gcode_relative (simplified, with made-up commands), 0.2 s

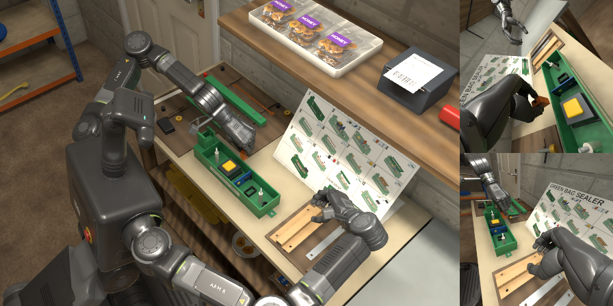R 522 -303 950, -28 43 -86, 64 75 17, 35, tips 15 22 124, 21 72 125, 4 72 125, -12 73 122, -28 74 109. L 486 11 902, 28 -4 -96, -28 95 -12, 4, tips 15 -33 124, 16 -59 125, 7 -45 63, -10 -43 56, -22 -42 51. Base. Camera -15 -746 2000, 32 55 -77, 86 -51 0

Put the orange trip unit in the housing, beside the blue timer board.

T1 G91 G1 X0.0 Y0.0 Z0.0 A0.0 B0.0 C0.0 S35.0
T2 G91 G1 X-17.3 Y-46.1 Z-8.0 A-0.2 B-1.0 C-3.2 S0.0
